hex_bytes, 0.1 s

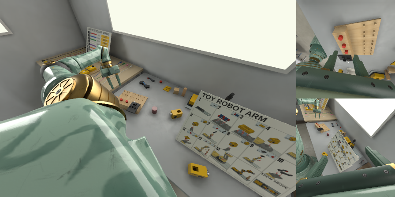R 442 9 -106, -20 53 82, 78 -42 46, 110. L -216 424 523, 29 86 -43, 76 6 65, 45. Base. Head 62 47. Camera 566, 0 73 69, 100 0 0

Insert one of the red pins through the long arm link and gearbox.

80080080080080080000085578F7E97FC76C82D971800800800800800
